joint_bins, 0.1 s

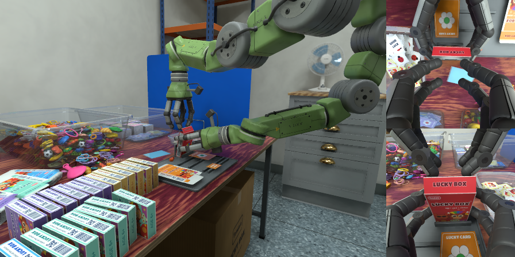R joints -35 -24 30 71 87 40 -9, 546 -46 58, 97 -1 -26, -1 -100 0, 59, tips 18 -37 146, 18 37 146, -18 38 146, -18 -37 146. L joints -26 28 33 40 45 -126 -20, 571 -47 115, -1 0 -100, 1 100 0, 27, tips 18 22 147, 18 -22 147, -18 -21 146, -18 22 146. Torso joints 661. Base. Camera 98 622 269, 52 -83 -20, -85 -53 1

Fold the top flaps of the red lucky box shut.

128 128 128 128 128 128 128 89 128 128 128 128 128 128 128 128 128 128 128 128 128 128 128 128 128 128 128 55 128 128 128 128 128 128 128 128 128 128 128 128 128 128 128 128
